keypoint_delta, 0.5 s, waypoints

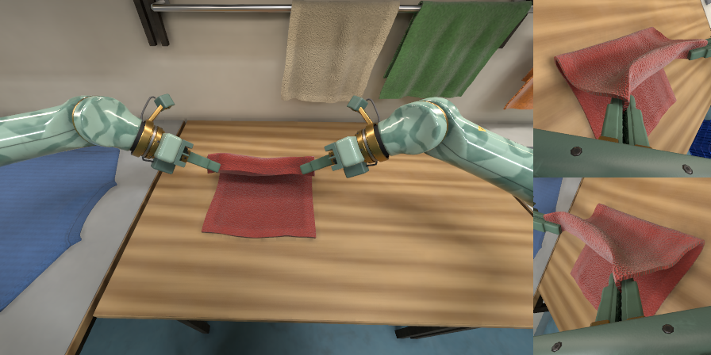R 90 327 322, -72 66 21, 62 47 63, 3. L -120 331 331, 72 67 18, 59 -47 -65, 3. Base. Head 0 48. Camera 426, 0 74 67, 100 0 0

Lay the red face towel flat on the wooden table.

R499529452506509472501510461 L502528457494511469498511459
